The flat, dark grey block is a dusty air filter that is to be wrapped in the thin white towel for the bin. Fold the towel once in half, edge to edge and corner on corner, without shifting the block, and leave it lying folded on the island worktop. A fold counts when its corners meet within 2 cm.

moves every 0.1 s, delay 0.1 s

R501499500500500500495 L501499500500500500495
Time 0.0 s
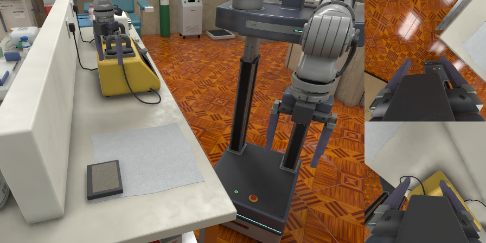C534 R433593489500600500412500548080e455530500 L554593355500600500413500548080e566530378

R507499496501499502500 L496499503500497502500
R517499490502497504500 L490499508499493505500
R527498484504496506500 L483498512498489507500
R533497481505495507500 L480498515498486508500
R536497479505494508500 L477497516498484510500
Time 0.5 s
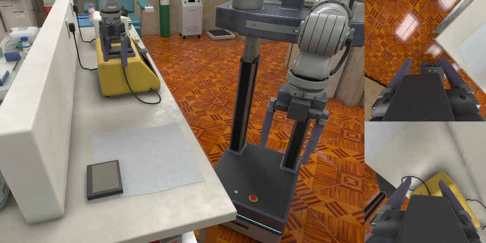C534 R441593484494600504411492544075e466530494 L548593359493600498408494538075e565530382

R538496477505493509500 L476496518497483511500
R540495476506493510500 L474495518497483511500
R542494475506493510500 L473494519497482511500
R543493475506493510500 L472493519497481512500
R543492474506493510500 L472492520497481512500
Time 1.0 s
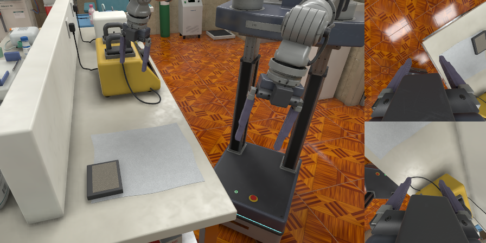C534 R459591472477597512409475533075e491530482 L536591367478597489403479511075e564530395

R543491474506493510500 L472491520497481512500
R543491474506493509500 L472490519497481512500
R542490475506493509500 L473489519497481512500
R541489475506493509500 L473489519497482512500
R538489476505493509500 L475488518497483511500
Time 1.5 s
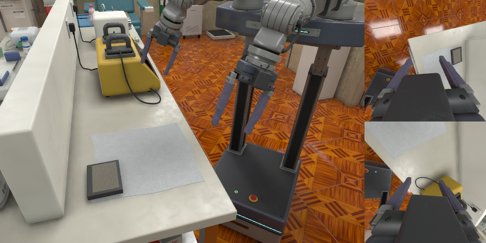C534 R479587460461590518411457519075e516530470 L523587376465590476410460483075e561530411

R536489478505494508500 L476488517497484511500
R533489480505494508500 L478489515497485510500
R531489482505495507500 L480489514497487509500
R523492486503496505500 L485491510498490507500
R512496493 L493495506
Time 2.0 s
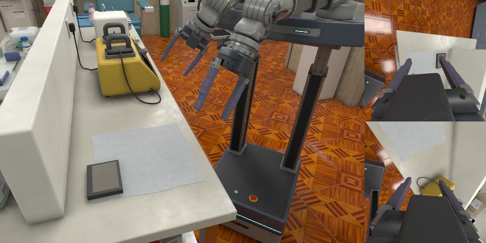C534 R494582451448583521416446507075e535530461 L513583383459583463423446466075e556530425

L498498502
R500499500500500500500
R500499500
hold
hold
hold
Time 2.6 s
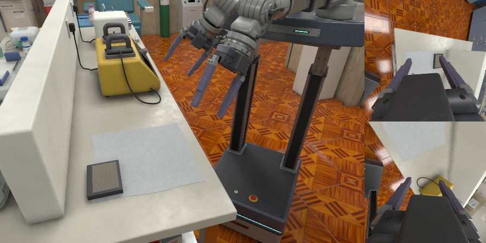C534 R494582450447582521417445507075e536530461 L513582383458583462424446465075e556530425

R500499501 L501499500
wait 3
R501500501
R501503501e500503500 L500502501e500503500
R501508500e500509500 L500508501e500509500
R500515500e500516499 L500515500e500516500
R500521500e499521499 L500521500e500521499
R500527500e498524500 L501527500e499524498
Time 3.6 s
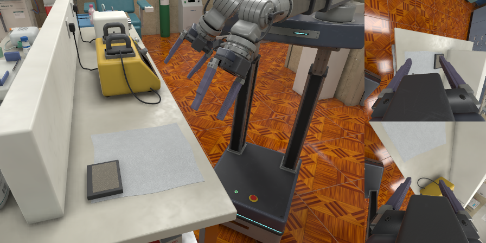C534 R494586450447583521417445507075e535535461 L513586383458583462424446465075e556535425

R500532500e496526501 L501532500e497526497
R500531500e497526501 L500531500e498526498
R500530501e498526501 L500530500e498526499
R501530501e499526500 L500530501e499526500
R501529501e499526500 L501529501e500526500
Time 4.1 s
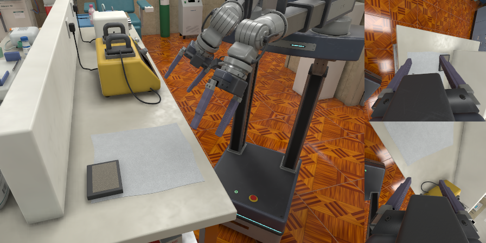C534 R494599450449584520416447507075e535548461 L513599383459584463423447464075e555548425

R500528500e500526499 L500528501e500526500
R500529500e499526499 L501529500e500526500
R500529500e500526499 L500528500e500526500
R501529500e500526500 L501529500e500526499
R501528500e500526500 L500528500e500526500
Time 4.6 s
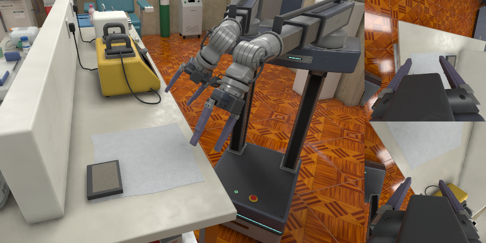C534 R494612450449584520416447507075e535560461 L513612383459584463423447464075e555560425

R501528500e500526500 L501529501e500526500
R500529501e499526500 L500529500e499526500
R500528501e499526500 L500528501e500526500
R500526501e501526499 L500525500e501526501
R500520500e503523498 L500520501e503523503
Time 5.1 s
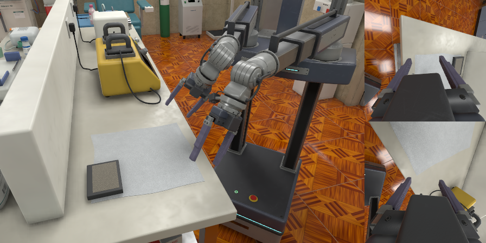C534 R494624450449583520416447507075e535573461 L513624383459584463423447464075e555573425

R501512500e502515498 L501512500e502515502
hold
hold
hold
R500499500
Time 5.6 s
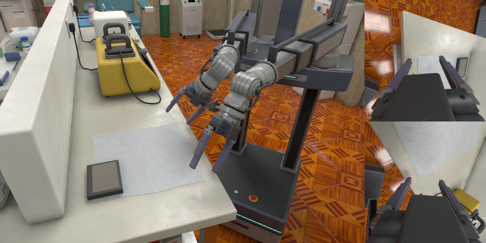C534 R494628450447582521417445507075e536577461 L513629383458583462424446465075e556577425

hold
R500500500500500500460 L500499500500500500461
R501501500500500498460 L500501500500500499500
R501504498500501496460 L500503500501499496500
R502506497501501494500 L500505500502499495500
R501506497501501494460 L500506500502499494500
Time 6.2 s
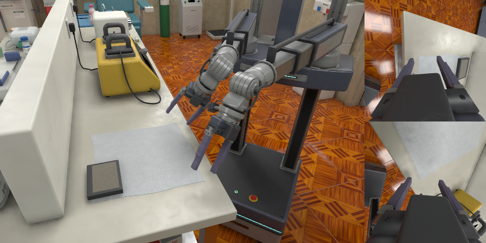C534 R495630450451585521414449507065e534577460 L513630383462585463422449464053e554577425

R502506498501501493468 L500506499502499493500
R501506498501501492500 L500506500502499492500
R501506499501502491500 L500505501502498492500
R500506499501502491500 L500505501501498491500
R500506499502502490500 L500506501501498490500
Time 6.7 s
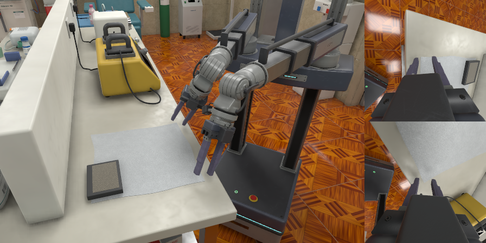C534 R495633449463590524409460508033e528577457 L513633383473590465418459460036e547577423

R501506499502502489500 L499506500502498489500
R501506499502502488500 L499505500502498489500
R501505500502503487500 L499504500502497487500
R500503500503504486500 L500504501503496485500
R500503501502504484500 L500504500505495484500
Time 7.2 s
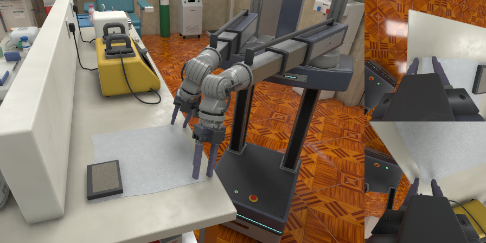C534 R495636448482594528403478511033e517577453 L512636383493594467413478456036e535577421

R500503500500504485500 L500503500506496485500
R500502501497503489500 L500502499506497491500
R500501500496501496500 L501501500505499497500
R501501501496500500500 L502501500504500501500
R501501500496500501500 L501501501504500502500
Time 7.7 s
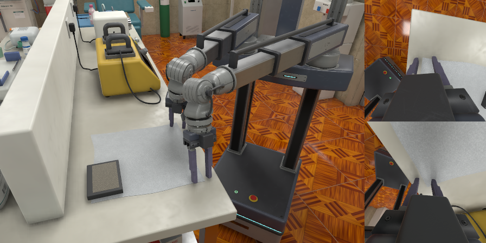C534 R495637448497597525401493515032e510577454 L512637383506597475413493451036e527577416

R501501501496500501500 L500501500503500502500
R500499500500500500500 L500499501500500500500
R500499500
hold
hold
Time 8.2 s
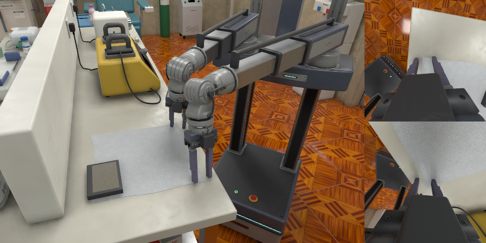C534 R495637448498597524401494515032e509577455 L512637383506597476413493451036e527577415

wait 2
R498499499500500502500 L496500498501500501500
R495499499 L493500497
R492499498 L490500496
R491499497500500502500 L488500496499500502500
R493499497501499503500 L489499496498501504500
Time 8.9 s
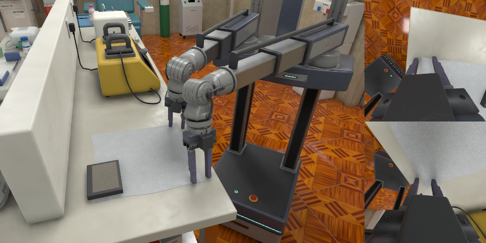C534 R493637448496597524402492515033e508577454 L511637383506597477413494451037e525577414

R495498498501499505500 L492498497497502507500
R497498498501498506500 L494498498496502508500
R498498499501498507500 L493498498496502508500
R498497499502498507500 L494497498495502508500
R498497498501498508500 L493496498495502510500
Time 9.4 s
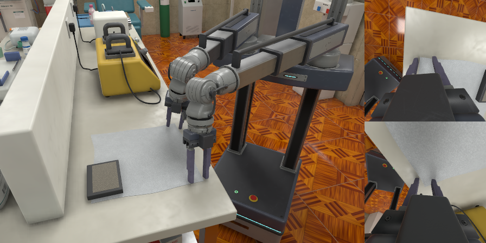C534 R492636447486596526402482512033e512577453 L509637383498596473412485454037e529577416

R498496497499496510500 L493495498496503514500
R498495497498494512500 L495493499498505516500
R499494498497492511500 L497493500500506516500
R499495498497492509500 L498493500502506514500
R499496499497492506500 L498494501504506512500
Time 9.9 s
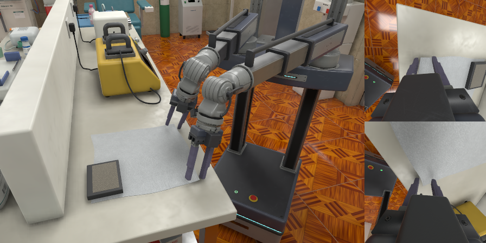C534 R490635446469593521406467504033e521577456 L507635382475593472415465461036e541577418

R499496498498492505500 L499495501505506510500
R499497499497492505500 L499496501507506509500
R500497499497492504500 L499496501508506508500
R500497499496492504500 L499496500509506507500
R499496498496491504500 L499496501509506506500
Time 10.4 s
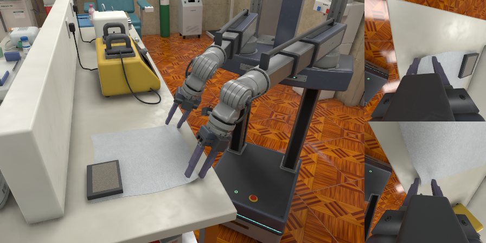C534 R490634445460591512408460494033e525577461 L506633383459590485417457464036e548577411

R499497499496492503500 L499497500510505504500
R500498499497493502500 L499497501511505503500
R500498499497495501500 L499498501511506501500
R500498499497495501500 L499498501511506500500
R500498500497496500500 L499499501511506499500
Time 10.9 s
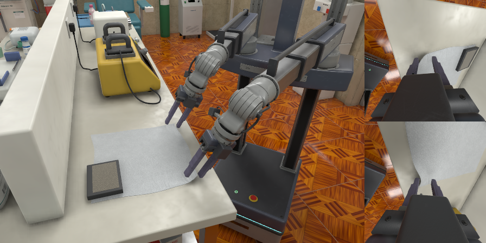C534 R490633445456590503411457486033e528577466 L506633383455589504416459465036e549577400

R500499500498496500500 L499499500512505497500
R500499500499497500500 L499499500512505496500
R500499500499497501500 L499500501511504495500
L500499501507503496500
L500499501
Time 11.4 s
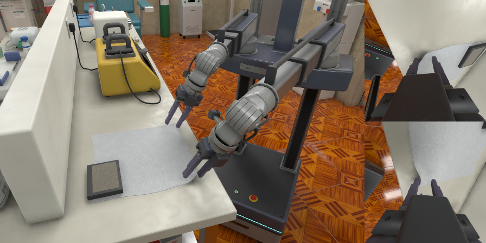C534 R490633444455590498412456483033e528577468 L505633383461589522411470465036e545577389

hold
R500498500500500500468 L500498501500500500464
hold
hold
hold
hold
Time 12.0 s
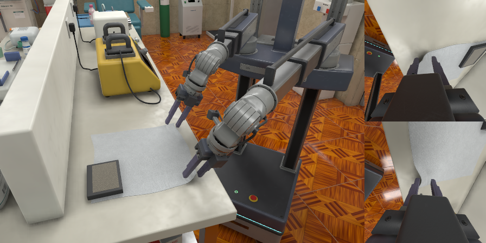C534 R490633444455589498412456483021e528577468 L505633383462589523411471465025e544577389

hold
hold
hold
R501500501
hold
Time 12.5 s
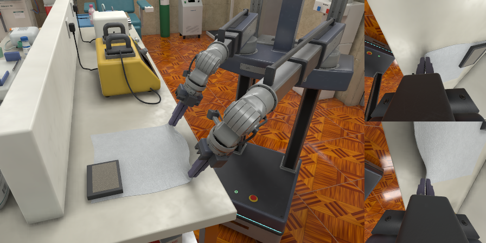C534 R490633444455589498412455483002e528577468 L505633383462589523411471465002e544577389

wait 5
R500498500500497501500 L500498501496505504500
R500496501501494503500 L499496501492509508500
R500491501499494507500 L499492502489508513500
R499486500497496511500 L499487502488502516500
R498481500494498514500 L499483501488497518500
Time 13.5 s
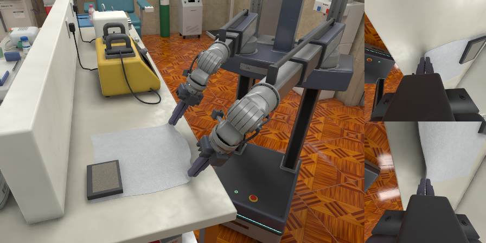C534 R489631445450587495416450478002e532577471 L504631383454587518412458476002e550577393

R496478500493498516500 L497479501487495518500
R493475499493498517500 L494477499488495518500
R489473498493498517500 L490475499488494518500
R482470496492498518500 L485472496487493517500
R477469495492497517500 L479471495487492517500
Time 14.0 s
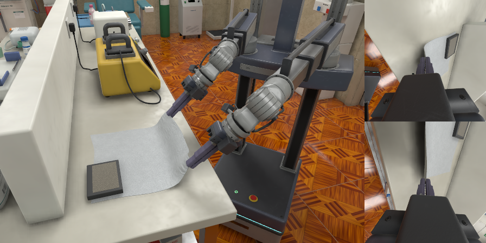C534 R486621444430570485432429482002e539577477 L502622383430572498430431480002e560577406

R471472493493497515500 L474473492489492514500
R467477492495497512500 L470477490491493512500
R463483490497499509500 L466482489494495509500
R462488490498499506500 L464486488496497506500
R460493489 L462492488498499504500
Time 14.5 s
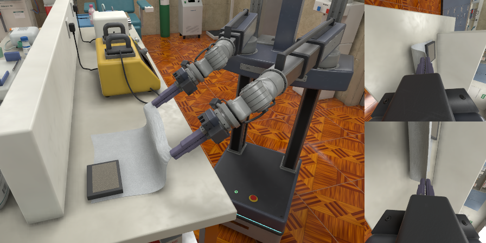C534 R471610440419554477448416486002e531577477 L489612379419556480446417485002e554577410

R460499490500500500500 L462497488
R460505490501500497500 L462502488500499499500
R461510490502500494500 L462506489501499496500
R462515491502500491500 L463512490502500493500
R463519491503501488500 L463516490503500490500
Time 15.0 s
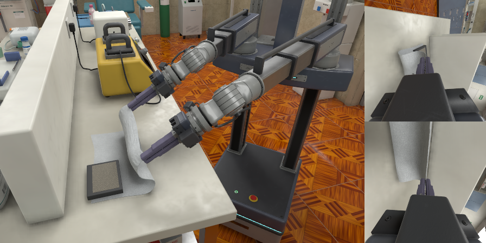C534 R453612435421557477445418485002e513577470 L471612374420556480446417485002e536577404

R466525492504501485500 L465522491503500487500
R470528492505500482500 L469525491504499485500
R476528494505500482500 L475525493504499484500
R482523496505500483500 L481521494503499485500
R488518498504500486500 L487516497503500488500
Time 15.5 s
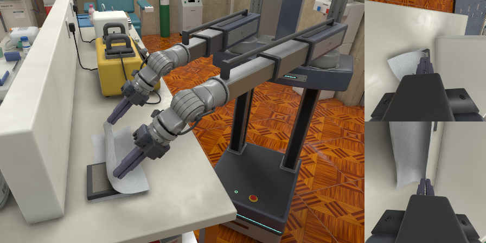C534 R438624431438576481427435481002e491577462 L456623370434574484429432480002e513577397

R492513499504500489500 L491511498502500491500
R496507499 L496506498501500495500
hold
hold
hold
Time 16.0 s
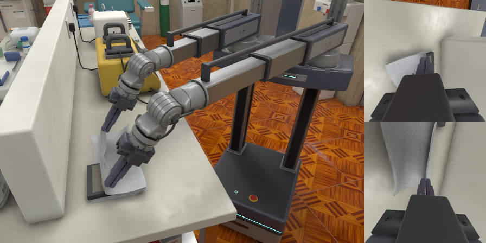C534 R435629431448584485419446478002e484577459 L452627369443581486422441479002e507577395

hold
hold
R501499501500500500522 L501499500500500500522
hold
hold
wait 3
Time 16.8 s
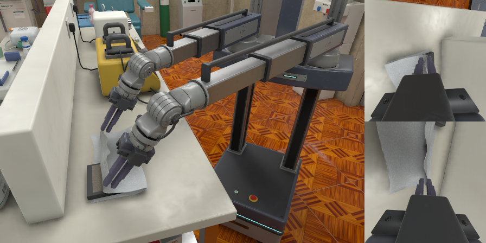C534 R435629431448584485419446478017e484577459 L452627369443581486422441479019e507577394

hold
hold
R497497499499500502500 L497495500499500503500
R490493497498500505500 L491489498498500507500
R484491496498500506500 L485487496498500508500
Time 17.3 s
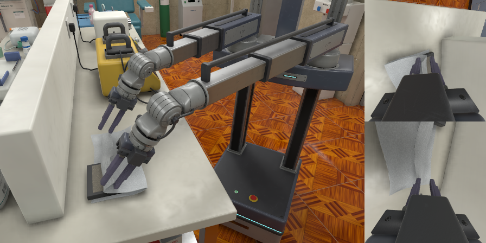C534 R434629430447583484420444478024e484577459 L451627369441579485423439479024e507577395

R481493495 L482490495499500506500
R480498495500500500500 L480496495500500501500
R480503495501500497500 L480502495500500498500
R484499496500500499511 L484500496500500499511
R490490497498500507500 L491492498499500505500
